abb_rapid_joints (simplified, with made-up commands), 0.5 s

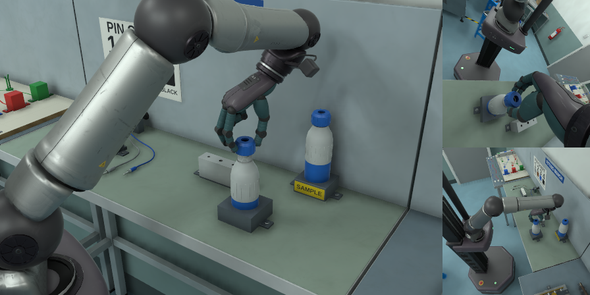R joints 18 43 37 68 -3 107 -144, 504 50 178, 1 2 -100, -95 32 0, 34, tips 15 21 125, 24 71 125, 6 70 125, -10 43 56, -22 42 51. Torso joints 590. Base. Camera -33 -617 604, 52 72 -45, 80 -60 -3
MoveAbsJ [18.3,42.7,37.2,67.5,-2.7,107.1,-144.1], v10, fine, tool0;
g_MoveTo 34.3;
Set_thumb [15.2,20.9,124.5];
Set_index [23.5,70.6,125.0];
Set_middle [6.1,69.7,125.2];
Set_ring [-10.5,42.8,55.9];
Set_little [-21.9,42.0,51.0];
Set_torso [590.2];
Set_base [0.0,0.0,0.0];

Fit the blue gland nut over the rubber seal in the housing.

MoveAbsJ [25.9,35.2,33.1,78.8,14.2,87.7,-120.6], v100, fine, tool0;
g_MoveTo 19.6;
Set_thumb [14.8,33.0,122.4];
Set_index [23.6,65.9,124.2];
Set_middle [6.0,62.2,122.6];
Set_ring [-10.7,43.2,55.6];
Set_little [-21.3,41.2,51.2];
